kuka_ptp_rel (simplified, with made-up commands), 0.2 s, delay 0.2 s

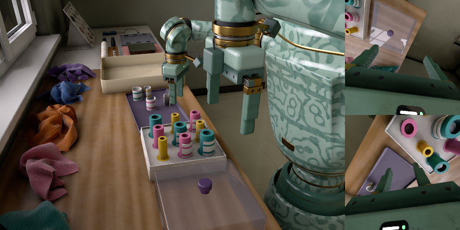R joints 104 51 -77 121 -130 125 -112, 463 -210 140, 0 -1 -100, 67 74 0, 50. L joints 141 41 -99 91 163 -130 98, 528 229 309, 0 0 -100, 0 100 0, 110. Torso joints 182. Base. Camera 775 638 552, -29 -83 -47, -94 34 -2

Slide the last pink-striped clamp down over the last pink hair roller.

R: PTP_REL {A1 -1.36, A2 5.79, A3 0.68, A4 -3.29, A5 -0.76, A6 -0.57, A7 4.68}
